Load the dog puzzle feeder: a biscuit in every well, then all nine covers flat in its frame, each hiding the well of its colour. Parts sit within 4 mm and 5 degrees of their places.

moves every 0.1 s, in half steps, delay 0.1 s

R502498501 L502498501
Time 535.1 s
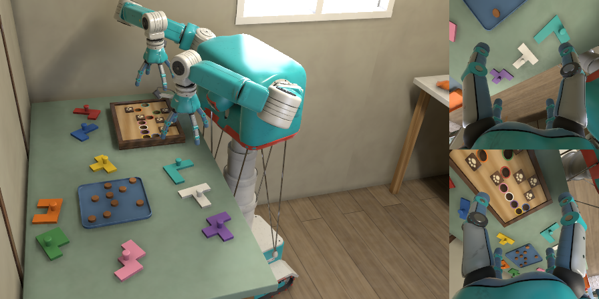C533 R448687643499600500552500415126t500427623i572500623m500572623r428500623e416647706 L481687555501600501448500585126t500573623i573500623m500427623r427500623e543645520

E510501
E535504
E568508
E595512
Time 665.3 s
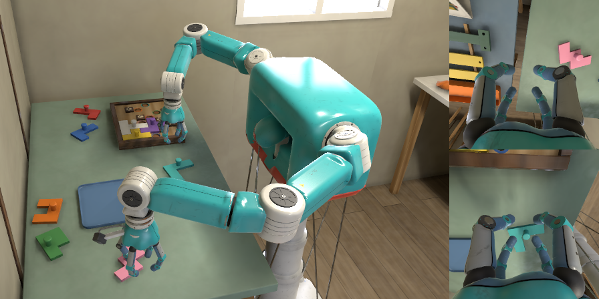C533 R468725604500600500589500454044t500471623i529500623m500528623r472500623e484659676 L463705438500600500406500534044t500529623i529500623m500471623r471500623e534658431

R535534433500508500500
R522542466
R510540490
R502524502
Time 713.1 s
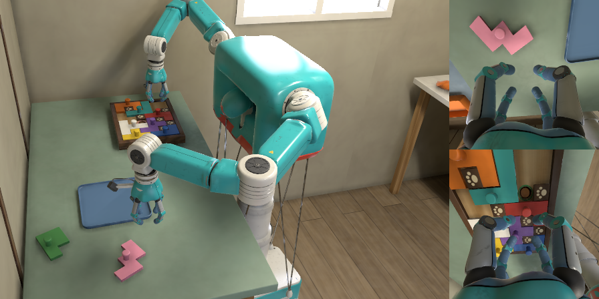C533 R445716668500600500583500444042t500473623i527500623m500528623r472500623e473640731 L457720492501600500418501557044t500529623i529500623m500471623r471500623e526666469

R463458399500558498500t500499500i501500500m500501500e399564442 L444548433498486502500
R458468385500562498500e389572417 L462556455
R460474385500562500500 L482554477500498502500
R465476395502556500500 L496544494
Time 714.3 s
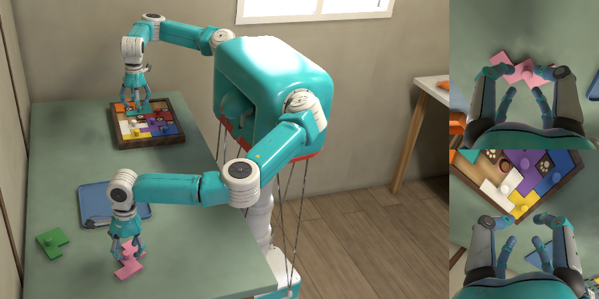C533 R431705630500600500530500404044t500471623i528500623m500529623r471500623e440659701 L446736479500600500413500550044t500529623i529500623m500471623r471500623e518674476

hold
hold
L500496502
hold
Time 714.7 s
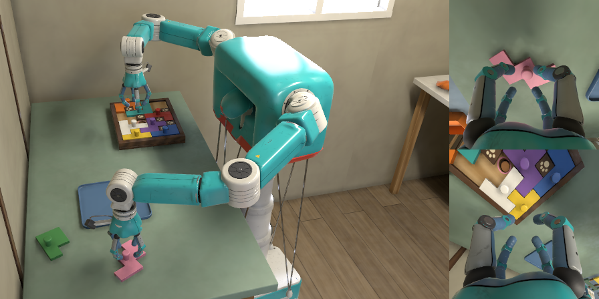C533 R431705630500600500530500405044t500471623i528500623m500529623r471500623e440659701 L446736479500600500413500550044t500529623i529500623m500471623r471500623e518674476

hold
L502498502
hold
L498504502t500492500i491500500m500508500r508500500
L492514505t500488500i488500500m500511500r512500500
L493518507t500488500i488500500m500512500r512500500
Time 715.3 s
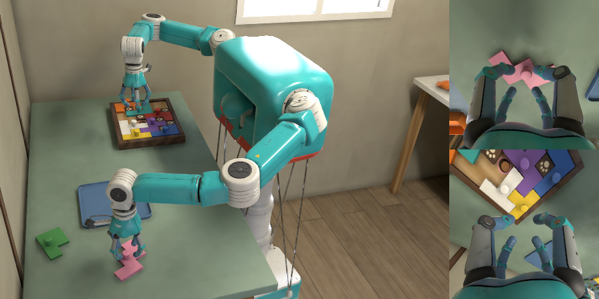C533 R431705630500600500530500405044t500471623i528500623m500529623r471500623e440659701 L446737479500600500413500550041t500527623i527500623m500472623r473500623e518674476

L496512504t500497499i495500498m500504498r505500498
L500506502t500490495i483500492m500516493r516500492
Lt500499499i497500499m500502499r502500499
Lt500491496i486500493m500514494r514500494
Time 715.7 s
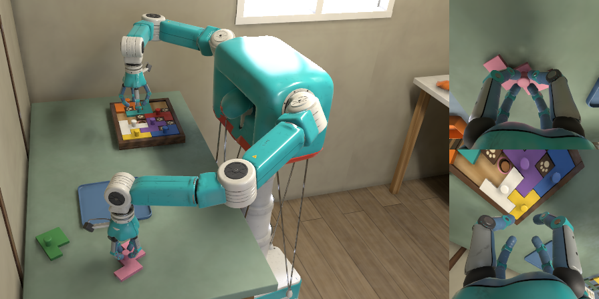C533 R431705630500600500530500404044t500471623i528500623m500529623r471500623e440659701 L445740480500600501413500550019t500516622i515500622m500484621r484500621e516676478

Lt500483491i475500484m500525485r525500485
Lt500479486i468500476m500531477r531500477
Lt500480487i469500477m500530478
L502486500r530500478
L502468500
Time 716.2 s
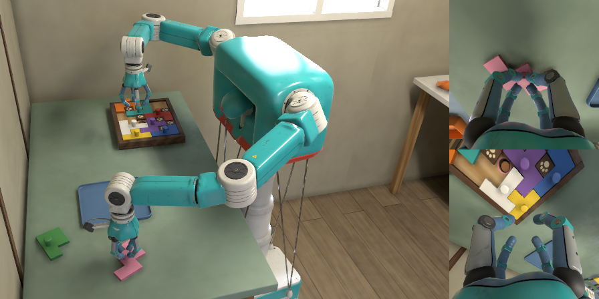C533 R431705630500600500530500405044t500471623i528500623m500529623r471500623e440659701 L445740480500600500413500550014t500513621i513500621m500485621r486500621e516676478

L502440500500506500500
L502418502500514500500
L499410508500530500500
L496418518500550498500
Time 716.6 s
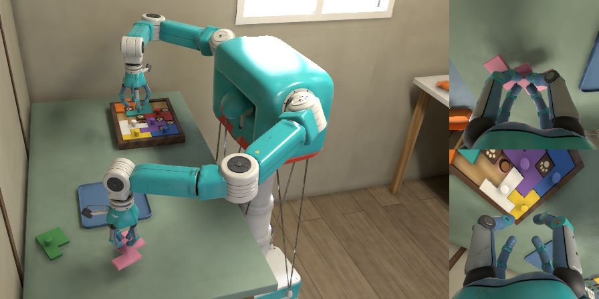C533 R431705630500600500530500405044t500471623i528500623m500529623r471500623e440659701 L445727480500600500418500557014t500512621i513500621m500485621r486500621e517671476

L489438535500564498500
L481460556500568500500
L476478572500568500500
L475488578498568498500
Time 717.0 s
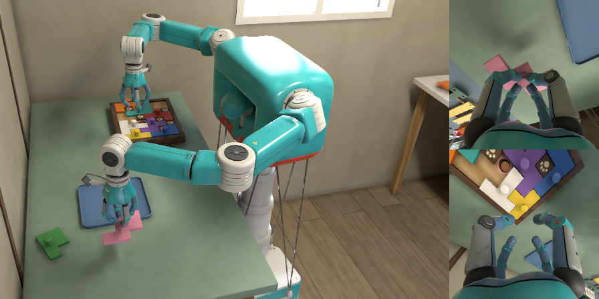C533 R431705630500600500530500405044t500471623i528500623m500529623r471500623e440659701 L441716489500600501452499588014t500512621i513500621m500485621r486500621e514664478

L478496570498558498500
L481496556500538500500
L489496537502520502500
L495496516
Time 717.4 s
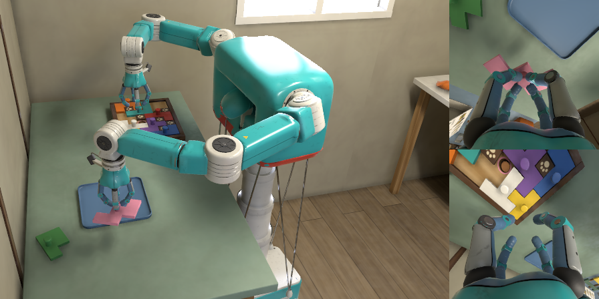C533 R431705630500600500530500405044t500471623i528500623m500529623r471500623e440659701 L436715503500600500487500599014t500512621i513500621m500485621r486500621e507663485

hold
hold
hold
Lt500482488i470499477r530499477 B496500500
Li470499477r530499477 B483500500
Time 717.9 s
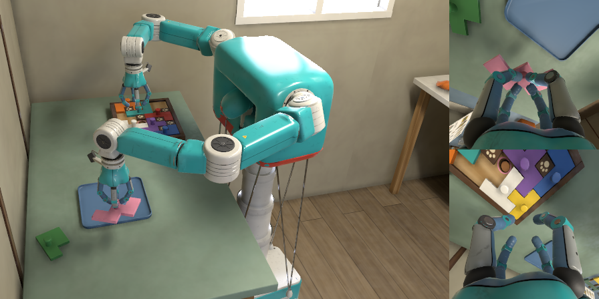C533 R431705630500600500530500405044t500471623i528500623m500529623r471500623e440659701 L436715504500600501488499599014t500512621i513500621m500485621r486500621e506663486

Li470499477r530499477 B469500500
Li470499477r530499477 B459501495
L506492506498500500500i470499477r530499477 B456501494
Li470499477r530499477 B462501495
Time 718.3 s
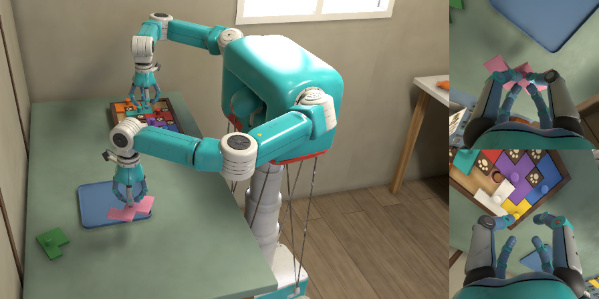C533 R442704634500600500531500405044t500471623i528500623m500529623r471500623e450659705 L448715508500600501487499599014t500513621i513500621m500485621r486500621e518663490

Li470498477r530498477 B476501495
Li470498477r530498477 B491501494
L496502496i470498477r530498477 B498501489
Li470498477r530498477 B499501482
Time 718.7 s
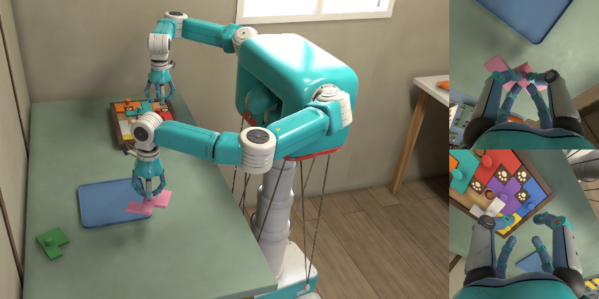C533 R452704639500600500530500405044t500471623i528500623m500529623r471500623e461659710 L457715513500600500488500599014t500513621i513500621m500485621r486500621e527663495

Li470498477r530498477 B499501474
R509494505 L507492505i470498477r530498477 B500500466
Li470498477r530498477 B501498456
L494500503i470498477r530498477 B501497447
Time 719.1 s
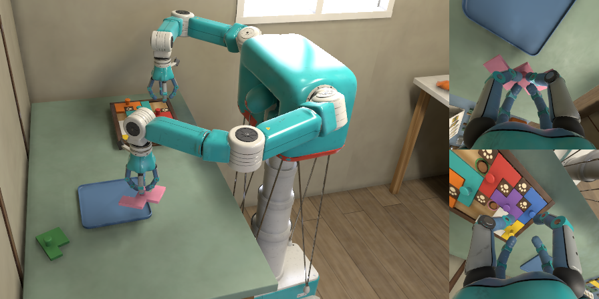C533 R455704647500600500523500403044t500471623i528500623m500529623r471500623e469659717 L451715521500600500495500600014t500513621i513500621m500485621r486500621e519663498

Li470498478r530498477 B501496440
R505496503 Lt500482489i470498478r530498477 B500494436
Li470498478r530498477 B500491433
Li470498477m500530477r530498477 B500489426
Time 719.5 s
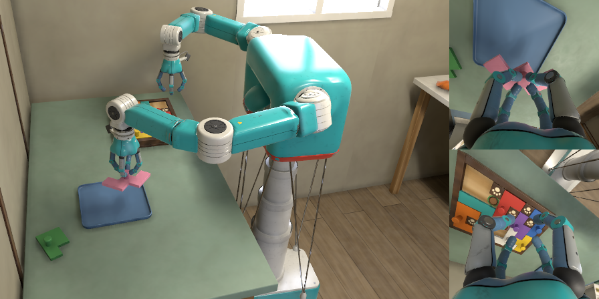C533 R463704664500600500505500400044t500471623i528500623m500529623r471500623e489659731 L436715541500600500513500599014t500513621i513500621m500485621r486500621e499663507

L499498503500502500500i470498477r530498477 B501487422
Li471498478m500530478r530498478 B501484423
Li471498478r530498478 B502481425
R500498500 L502498499t500483489i471498478r530498478 B502478425
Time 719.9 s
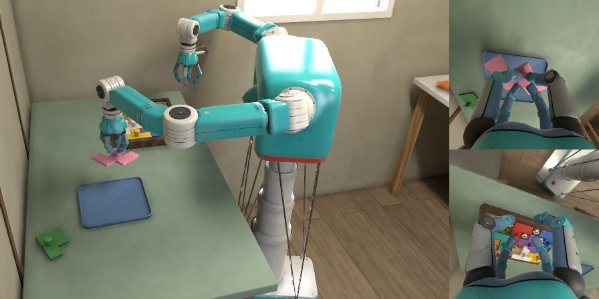C533 R478704685500600500482500402044t500471623i528500623m500529623r471500623e518659743 L423715571500600500536500593014t500513621i513500621m500485621r486500621e476663523

Li471497478r529498478 B503475425
Li471497479m500529479r529497478 B504473427
Li471497479r529497478 B504470434
R500498500 Li471497479r529497478 B504468444
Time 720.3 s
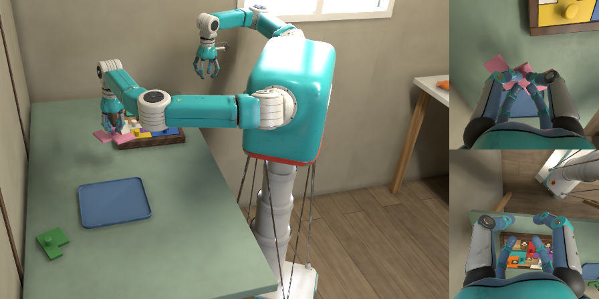C533 R497704702500600500459500409044t500471623i528500623m500529623r471500623e551659749 L417715604500600500557500582014t500513621i513500621m500485621r486500621e457663545

Li471497478r529497478 B504465453
Li471497478r529497478 B504463459
Li471497478r529497478 B503461468
Li471497478r529497478 B503459479
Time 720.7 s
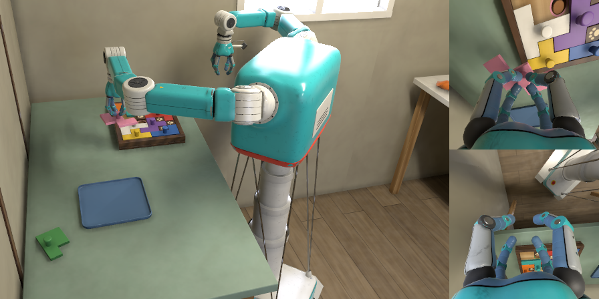C533 R513704712500600500443500418044t500471623i528500623m500529623r471500623e575659748 L416715631500600500572500570014t500513621i513500621m500485621r486500621e445663565

L500496493i471497478r529497478 B502458484
R503496499 Li471497478r529497478 B501457494
L499496497500498500500i471497478r529497478 B501456500
Li471497478r529497478 B503456491
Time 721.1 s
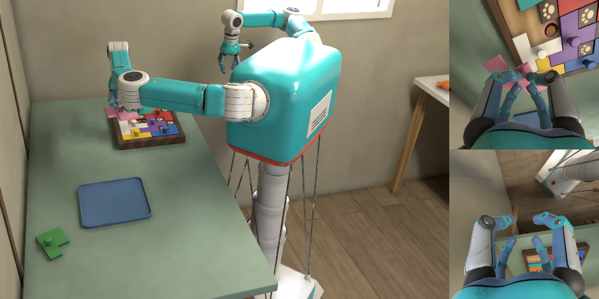C533 R518705715500600500438500422044t500471623i528500623m500529623r471500623e582659747 L417715640500600500576500565014t500513621i513500621m500485621r486500621e441663572

Li471497478r529497478 B508455478
L504496505i471497478r529497478 B513454474
Li471497478r529497478 B514453473
Li471497478r529497478 B513452479
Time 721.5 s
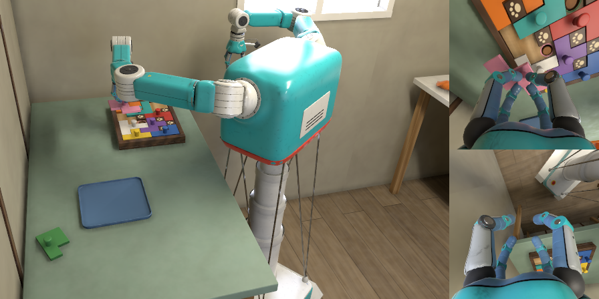C533 R526704720500600500430500428044t500471623i528500623m500529623r471500623e592659746 L417715656500600500582500558014t500513621i513500621m500485621r486500621e435663586

Li471497478r529497478 B509451496
Li471497478m499529478r529497478
R502496494 L502496494502500501500i471497478r529497478
Li471497479r529497478
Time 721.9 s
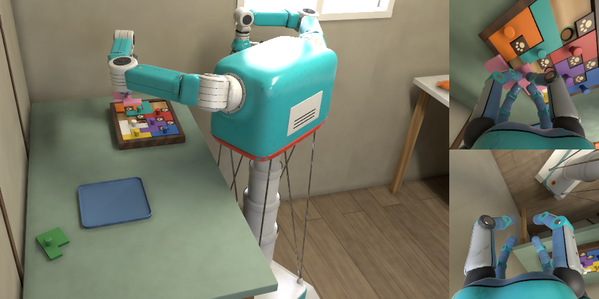C533 R529705725500600500425500433044t500471623i528500623m500529623r471500623e598659746 L417715669500600499586500552014t500513621i513500621m500485621r486500621e429663597

Li471497478r530497477
Li471497478r530497477
Lt500483490i471497478r529497478
L501496496i471497478m499530478r529497478
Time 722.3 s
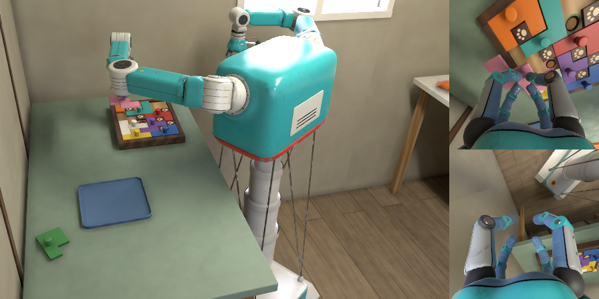C533 R526705724500600500427500431044t500471623i528500623m500529623r471500623e594659747 L415715665500600500584500554014t500513621i513500621m500485621r486500621e430663593

Li471497479r530497478
Li471497479r529497478
Lt500484490i472496479m499529479r529497479
Li472496479r529497479 B500500500 E507500
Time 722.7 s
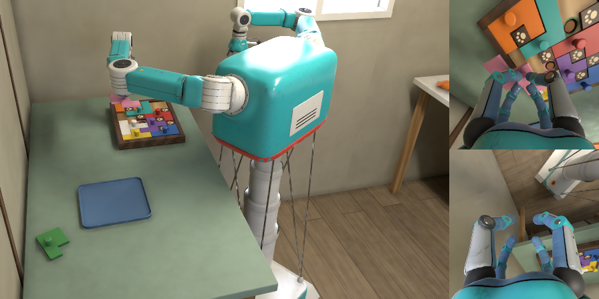C533 R527705724500600500427500432044t500471623i528500623m500529623r471500623e595659747 L416715666500600500584500554014t500513621i513500621m500486621r486500621e430663595

Li472496479r529497479 E528499
Li472496479r529497479 E560497
R505498498 L504496502i472496479r529497479 E594495
R506496496 Li472496479r529496479 E622494
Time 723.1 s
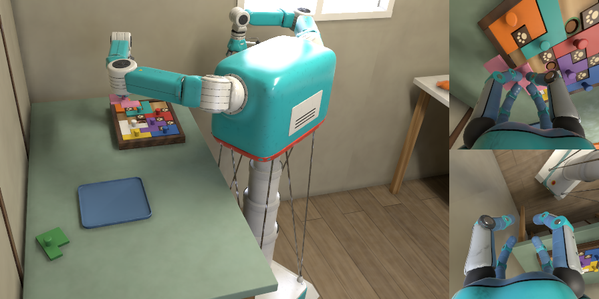C533 R526705725500600500427500432044t500471623i528500623m500529623r471500623e595659747 L415715666500600500584500554014t500513621i513500621m500486621r486500621e429663595

L501496498i472496479r529496479 E639494
Li472496479r529496479 E644494
Li472496479r529496479 E636494
Li472496479r529496478 E615495
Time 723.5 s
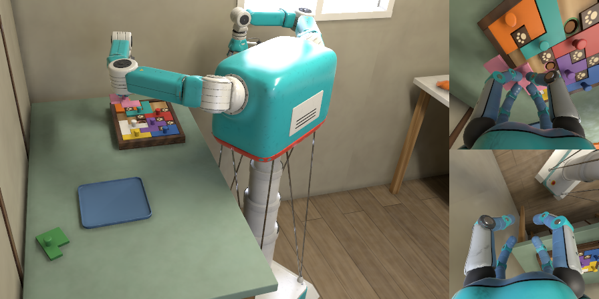C533 R527705724500600500427500432044t500471623i528500623m500529623r471500623e595659747 L415715666500600500584500554014t500513621i513500621m500486621r486500621e430663595

R501496497 L502496495i472496479r529496478 E584496
Li472496479r529496479
Li472496479r529496479
Li472496479r529496479
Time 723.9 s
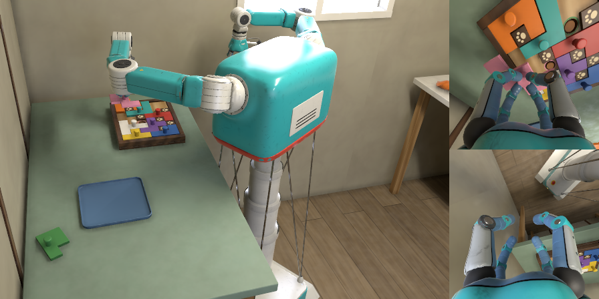C533 R527704724500600500427500432044t500471623i528500623m500529623r471500623e595659747 L416715666500600500584500554014t500513621i513500621m500486621r486500621e430663594

Li472496479r529496478
Li472496479r529496478
Li472496479r529496479
Li472496479r529496479
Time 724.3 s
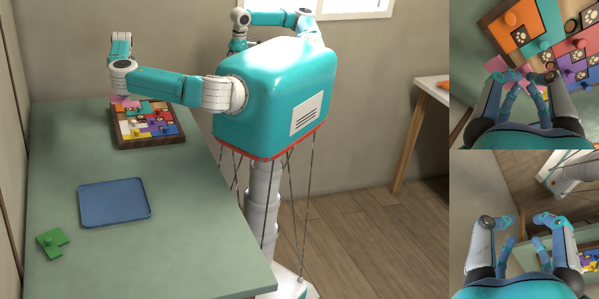C533 R527704724500600500427500432044t500471623i528500623m500529623r471500623e595659747 L416715666500600500584500554014t500513621i513500621m500486621r486500621e429663595

L506500497i472496480r529496479
L515508494i472496480r528496479
L525524489i473496480r528496479
L531544486t500485491i473496481m499528480r528496480
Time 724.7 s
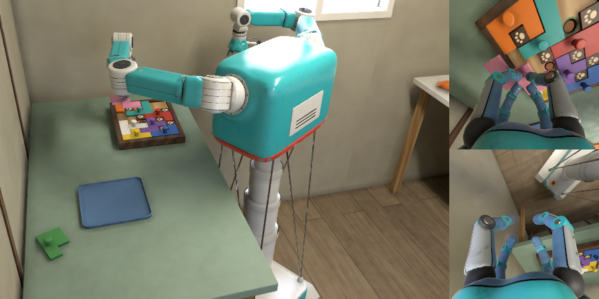C533 R527705724500600500427500432044t500471623i528500623m500529623r471500623e595659747 L417716665500600500585500553014t500513621i513500621m500486621r486500621e429664594

L529556489i473496481r528496480
L517550494i473496481r528496480
L508536497i473496481r528496480
L504518498i473496481r528496480
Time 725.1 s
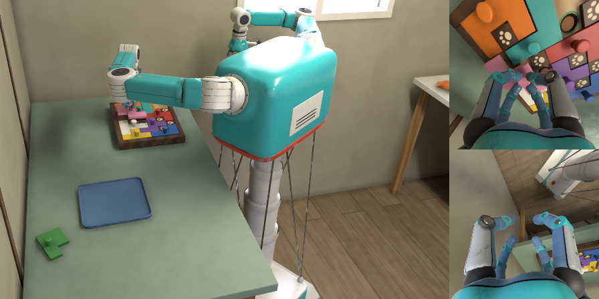C533 R527705724500600500427500432044t500471623i528500623m500529623r471500623e595659747 L422727663500600500584500554014t500513621i513500621m500486621r486500621e429670591

Li473496481r528496480
Li473496481r528496480
Li473496481r528496480
Li473496481r528496480
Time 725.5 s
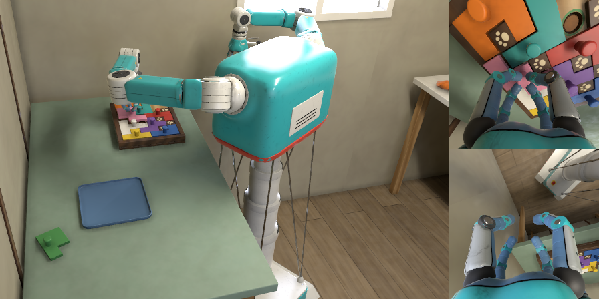C533 R527705724500600500427500432044t500471623i528500623m500529623r471500623e595659747 L422730663500600500584500554014t500513621i513500621m500486621r486500621e429671591

L500496496i473496481r528496480
L500498496500502500500i473496481r528496480
L502504496i473496481r528496480
L502508498i473496481r528496480
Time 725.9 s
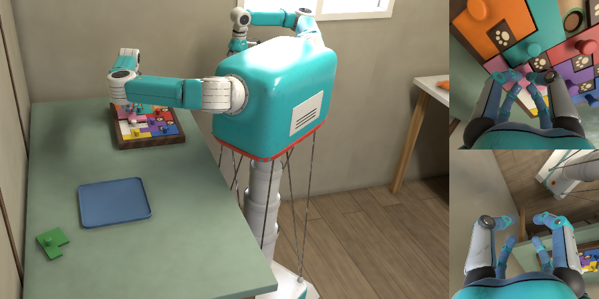C533 R527705724500600500427500432044t500471623i528500623m500529623r471500623e595659747 L422730663500600500585500553014t500513621i513500621m500486621r486500621e429671591

L502510498i473496481r528496480
L502512498i473496481r528496480
L502510500i473496481r528496480
L500506500i473496481r528496480
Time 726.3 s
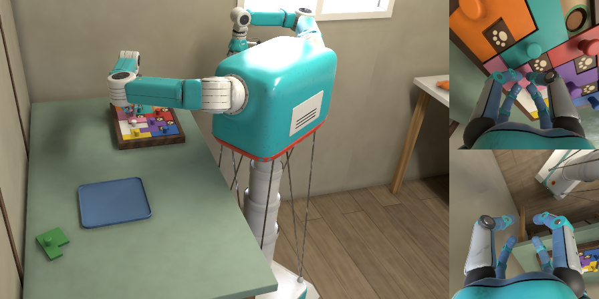C533 R527705724500600500427500432044t500471623i528500623m500529623r471500623e595659747 L422733663500600500585500553014t500513621i513500621m500486621r486500621e429672591

Li473496481r528496480
Li473496481r528496480
Li473496481r528496480
Li473496481r528496480
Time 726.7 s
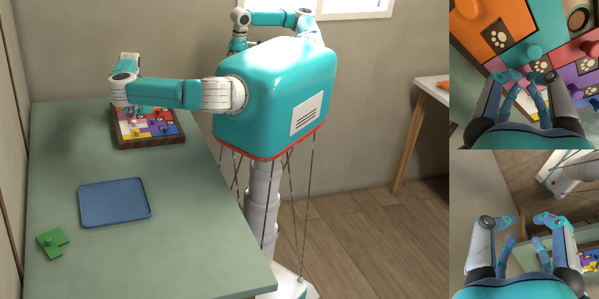C533 R527704724500600500427500432044t500471623i528500623m500529623r471500623e595659747 L422734663500600500585500553014t500513621i513500621m500486621r486500621e429673591

Lt500490495i481498489m500520489r519498489
Lt500498499i495499498m500505498r505499498
L502496498500498500500t500501500i501500500m500499500r499500500
Lt500502500i502500500m500498500r498500500
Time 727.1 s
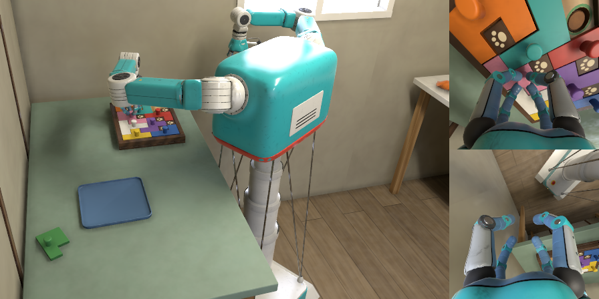C533 R527705724500600500427500432044t500471623i528500623m500529623r471500623e595659747 L422733663500600500585500553015t500514622i514500622m500485622r485500622e429673591

L500496500500500500500t500503500i503500500m500497500r497500500
L500492500t500506500i506500500m500495500r495500500
L500482496t500512501i511500501m500489501r489500501
L496466484i510500501m500491501
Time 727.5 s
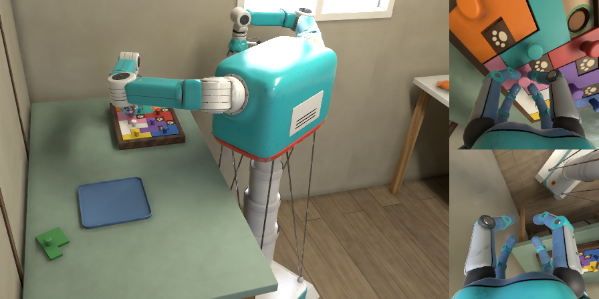C533 R527705724500600500427500432044t500471623i528500623m500529623r471500623e595659747 L422733663500600500585500553023t500518622i518500622m500481622r482500622e429673591

L488458465500498500500
L472464431500494500500i504500500m500497500
L459476400500490500500t500501500m500498500r498500500
L453488383500486500500
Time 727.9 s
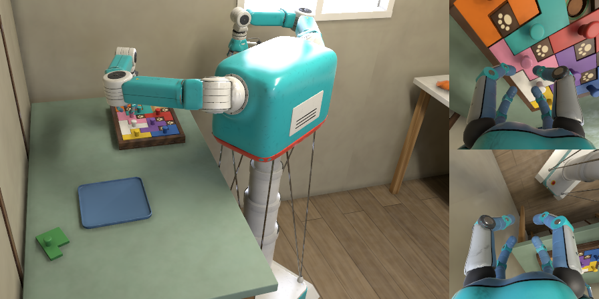C533 R527705724500600500427500432044t500471623i528500623m500529623r471500623e595659747 L419726655500600500584500555041t500528623i527500623m500473623r473500623e426669583

L450496377500486500500t500501500
L448498377500486498500
L448496377500486498500
L450498375498486500500
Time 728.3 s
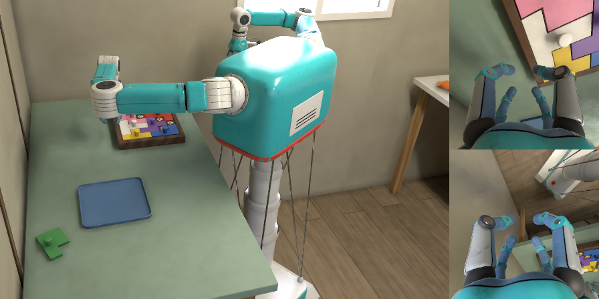C533 R527705724500600500427500432044t500471623i528500623m500529623r471500623e595659747 L408725629500600501577500563043t500529623i528500623m500472623r472500623e423666558

L450498375500486500500
L448498377500484500500
L448498375500484500500
L452496375500486500500
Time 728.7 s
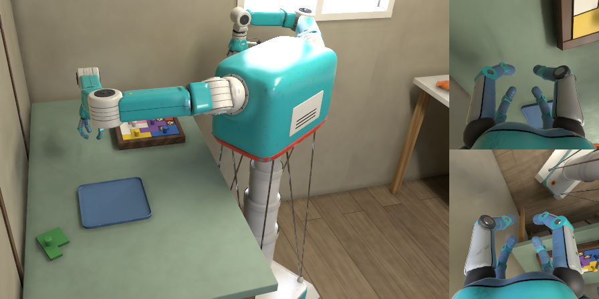C533 R527704724500600500427500432044t500471623i528500623m500529623r471500623e595659747 L396725603500600500570500571044t500529623i528500623m500472623r472500623e427661537

L457496372498486500500
L465498371498486500500
L473498368500486500500
L481498367500486500500
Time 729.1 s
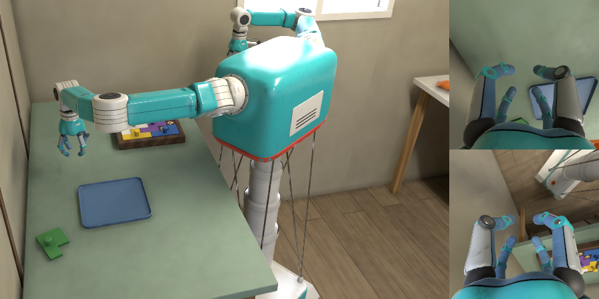C533 R527705724500600500427500432044t500471623i528500623m500529623r471500623e595659747 L387725575500600500562500578044t500529623i528500623m500472623r472500623e434656522

L489498366500486500500
L499498365500486500500
R500498500 L507498364500486500500
L511498364500486500500
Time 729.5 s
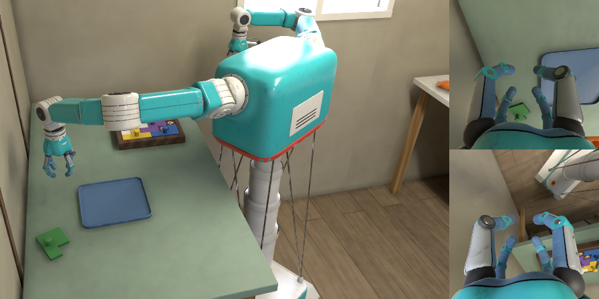C533 R527705724500600500427500432044t500471623i528500623m500529623r471500623e595659747 L384725547500600500553500585044t500529623i528500623m500472623r472500623e443647511

L515502365500486500500
L517510367498486500500
L517514367498486500500
L515516367500486498500
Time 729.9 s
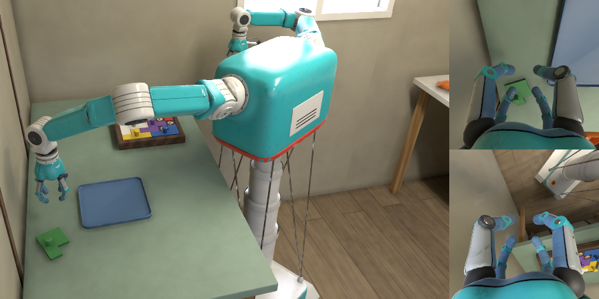C533 R527705724500600500427500432044t500471623i528500623m500529623r471500623e595659747 L387726518500600500544500590044t500529623i528500623m500472623r472500623e451640506

L514516378500488500500
L512516408500492500500
L507518441
L505530473
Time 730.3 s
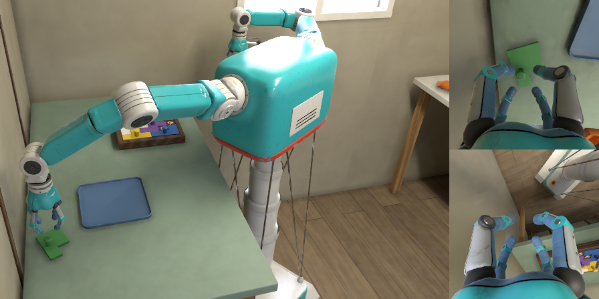C533 R527704724500600500427500432044t500471623i528500623m500529623r471500623e595659747 L390730493500600500536500593044t500529623i528500623m500472623r472500623e451640505

L501536494
L500524500
hold
hold
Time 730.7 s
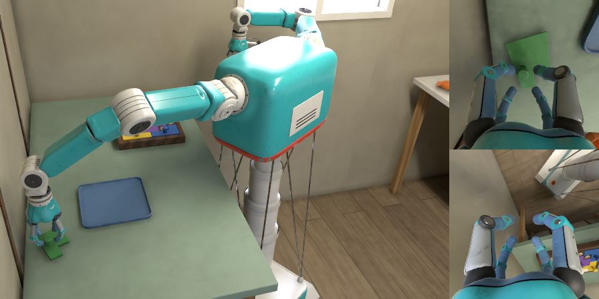C533 R527705724500600500427500432044t500471623i528500623m500529623r471500623e595659747 L390737490500600500536499593044t500529623i528500623m500472623r472500623e450645505

L498508504t500499500i499500500m500501500r501500500
L497518506t500491500i491500500m500509500r509500500
L496516504t500489500i489500500m500511500r511500500
L498508502t500488500i488500500m500511500r511500500
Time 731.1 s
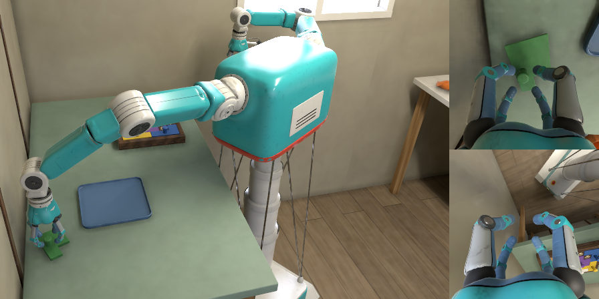C533 R527705724500600500427500432044t500471623i528500623m500529623r471500623e595659747 L390739490500600500536500593039t500526623i527500623m500473623r473500623e449647505

L500502500t500497499i495500498m500505498r505500498
Lt500489495i484500492m500516492r516500492
Lt500499499i498500499m500502499r502500499
L502498500t500490496i486500494m500513494r513500494
